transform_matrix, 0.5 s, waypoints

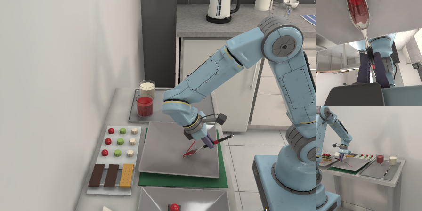R 386 28 84, -59 3 -81, -5 -100 0, 9. Camera 507 718 728, 6 -81 -58, -100 -6 -2
matrix: 0.805 -0.054 -0.591 0.386 -0.043 -0.999 0.032 0.028 -0.592 0.000 -0.806 0.084; gripper: 0.009

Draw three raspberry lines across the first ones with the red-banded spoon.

matrix: 0.765 -0.061 -0.641 0.379 -0.044 -0.998 0.042 0.035 -0.642 -0.004 -0.767 0.086; gripper: 0.000
